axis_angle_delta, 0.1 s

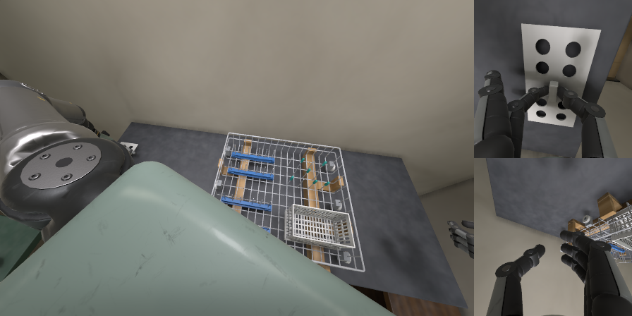R 494 -449 267, 46 45 -77, -81 56 -16, 25, tips 0 -22 145, 23 20 147, 0 21 146, -23 20 147. L 157 814 32, 4 -10 -99, -39 92 -11, 8, tips 0 14 144, 23 -87 141, 0 -12 146, -23 -87 141. Base. Camera 111 38 733, 45 28 -85, 54 -84 0

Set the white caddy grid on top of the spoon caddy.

right position: 0.0 0.0 0.0; rotation: 0.98 -0.19 -0.01 0.1; thumb: 0.0 0.0 0.0; index: 0.0 0.1 0.0; middle: 0.0 0.0 0.0; ring: 0.0 0.0 0.0
left position: 0.5 -1.4 1.7; rotation: 0.28 -0.49 -0.83 1.2; gripper: 0.0; thumb: 0.0 -1.1 -0.4; index: 0.0 -0.2 -0.1; middle: 0.0 2.0 -0.9; ring: 0.0 0.4 0.2
base: 0.0 0.0 0.0
